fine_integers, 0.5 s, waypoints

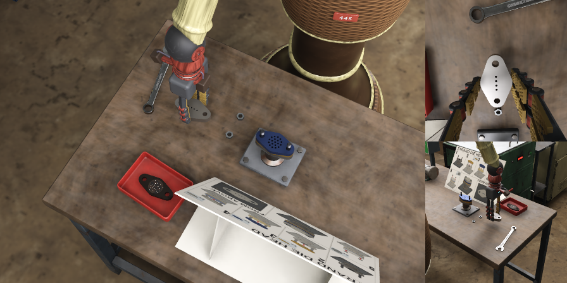R 472 -346 67, 0 0 -100, -94 34 0, 53. Camera 1139 -167 1356, -41 -8 -91, -15 99 -2
47228,-34561,6735,18036,-25718,-7,5257

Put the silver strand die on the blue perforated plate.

48746,-30730,15847,18031,-25705,-79,4072
